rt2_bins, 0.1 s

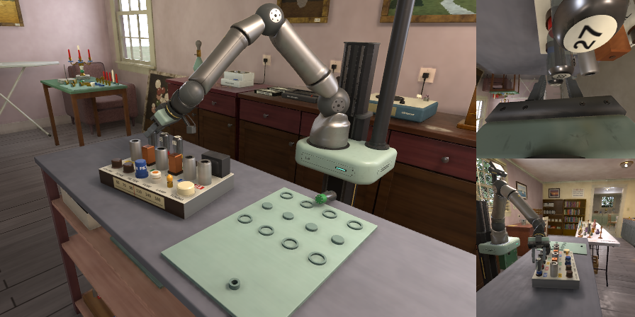R 584 -382 133, 26 -69 -67, 93 36 0, 39. Base. Camera 1120 555 460, -67 -65 -37, -70 71 2

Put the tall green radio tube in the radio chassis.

0 124 138 136 130 131 132 147 128 128 128
